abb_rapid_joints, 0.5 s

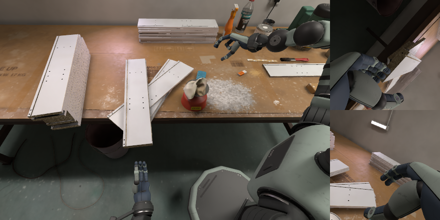R joints 158 53 62 123 68 10 12, 503 -216 1044, 48 35 -81, 84 -45 30, 54, tips 12 6 105, 20 72 105, 6 73 106, -9 33 56. L joints 109 111 57 126 7 -19 71, 444 319 869, 69 -55 47, -37 28 88, 40, tips 13 -13 104, 18 -66 106, 3 -66 105, -10 -66 102. Torso joints 542. Camera 271 369 1428, 40 -43 -81, -72 -69 2
T_ROB_R: MoveAbsJ [158.2,53.3,61.6,123.4,67.5,9.6,12.4], vmax, fine, tool0;
T_ROB_R: g_MoveTo 54.4;
T_ROB_R: Set_thumb [12.2,5.6,104.6];
T_ROB_R: Set_index [20.2,72.2,105.4];
T_ROB_R: Set_middle [5.8,73.0,105.6];
T_ROB_R: Set_ring [-8.5,33.4,55.7];
T_ROB_L: MoveAbsJ [109.2,111.4,56.6,126.2,6.7,-18.8,70.6], vmax, fine, tool0;
T_ROB_L: g_MoveTo 40.2;
T_ROB_L: Set_thumb [12.9,-12.8,104.1];
T_ROB_L: Set_index [18.0,-65.7,105.9];
T_ROB_L: Set_middle [3.4,-65.7,104.7];
T_ROB_L: Set_ring [-10.5,-66.0,102.1];
Set_torso [541.8];

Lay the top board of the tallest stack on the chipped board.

Stop;
